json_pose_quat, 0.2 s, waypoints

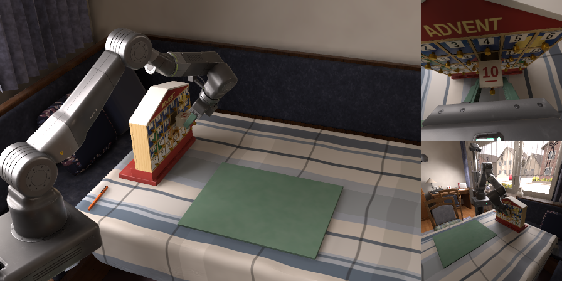R 704 53 172, -20 55 -81, 94 34 0, 45. Base. Camera -463 -1225 1134, 60 61 -52, 69 -72 -5
{"arm": {"position": [0.704, 0.053, 0.172], "rotation": [0.252, -0.546, -0.780, -0.175], "gripper": 0.045}, "base": [0.000, 0.000, 0.000]}

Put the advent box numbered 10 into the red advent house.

{"arm": {"position": [0.699, 0.063, 0.172], "rotation": [0.247, -0.546, -0.781, -0.175], "gripper": 0.041}}
